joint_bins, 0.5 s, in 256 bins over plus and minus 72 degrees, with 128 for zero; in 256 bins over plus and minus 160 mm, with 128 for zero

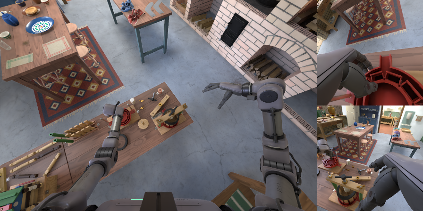R joints 16 47 116 84 -86 9, 461 -291 458, -26 42 -87, 86 52 0, 96, tips 15 -12 123, 26 105 124, 5 106 125, -16 106 122, -40 102 103. L joints 17 6 55 -16 -63 69, 487 381 80, -12 -22 -97, -42 -87 25, 28, tips 15 -28 124, 23 -71 125, 5 -71 125, -12 -43 55, -28 -40 51. Torso joints 694. Base. Head 0 69. Camera 216 0 981, 36 0 -93, 0 -100 0

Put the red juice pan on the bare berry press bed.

128 128 128 128 128 128 255 128 128 128 128 128 128 128 128 128 128 128 128 128 128 128 134 127 106 124 143 133 36 128 128 128 128 128 128 128 128 128 128 128 128 128 128 128 128 128 128 128 128 128
